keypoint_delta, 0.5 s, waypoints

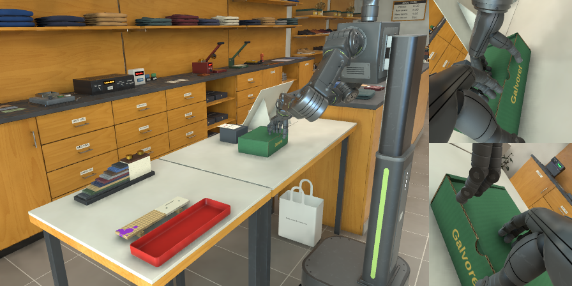R 302 490 1656, -15 99 0, -99 -15 1, 63, tips 13 1 105, 17 78 106, 3 76 105, -11 72 102, -23 74 92. L 298 457 1541, -1 100 4, 13 4 -99, 65, tips 12 -1 105, 17 -78 105, 3 -78 105, -11 -78 102, -23 -79 90. Base. Camera 1372, -1 31 95, 100 3 0

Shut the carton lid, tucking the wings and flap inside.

R492475508494498498512502502t499504500i501497500m500494500r500495500l500495500 L505504506489496496515504481t500497500i500505500m500505500r500504500l500504502 B500500500
